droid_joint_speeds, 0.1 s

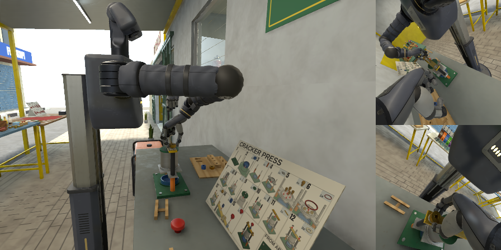R joints 90 25 -103 121 -60 75 93, 260 -50 234, 1 -1 -100, -100 9 -1, 23, tips 13 27 124, 24 66 126, 6 64 125, -10 40 58, -21 40 53. L joints 118 97 -110 124 128 -90 -77, 290 334 332, 0 0 -100, 30 95 0, 20, tips 16 -22 107, 17 -72 108, 6 -43 74, -10 -40 66, -21 -39 60. Torso joints 848. Base. Camera 162 -871 466, 20 97 -17, 98 -20 1

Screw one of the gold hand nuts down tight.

[0.09, 0.68, -0.17, 0.51, -0.48, -1.10, 1.64, 0.92, 0.000, 0.000, 0.000, 0.000, 0.000, 0.000, 0.000, 0.000, 0.000, 0.000, 0.000, 0.000, 0.000, 0.000, 0.000, 0.00, 0.00, 0.00, -0.01, 0.00, 0.00, -0.01, 0.79, 0.000, 0.000, 0.000, 0.000, 0.000, 0.000, 0.000, 0.000, 0.000, 0.000, 0.000, 0.000, 0.000, 0.000, 0.000, 0.000, 0.000, 0.000, 0.00]
